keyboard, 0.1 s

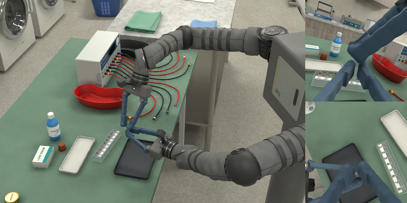R -107 966 1160, -28 87 -42, -83 0 56, 12. L -99 1005 1163, -83 0 56, 55 -15 82, 5. Camera 1130, -1 60 80, 100 2 0

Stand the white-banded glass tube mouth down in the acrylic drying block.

R> x5
